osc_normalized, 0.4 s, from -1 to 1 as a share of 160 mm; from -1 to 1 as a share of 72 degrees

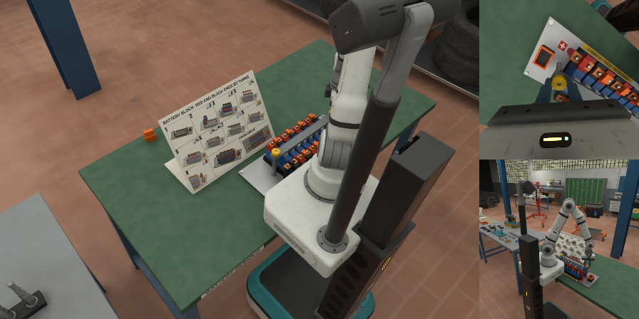R 276 -279 148, 0 0 -100, -61 80 0, 29. Base. Camera -297 678 1117, 49 -42 -76, -65 -76 -1

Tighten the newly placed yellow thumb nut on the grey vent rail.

[0.000, 0.000, 0.000, -0.001, 0.000, -0.708, 0.65, 0.000, 0.000, 0.000]
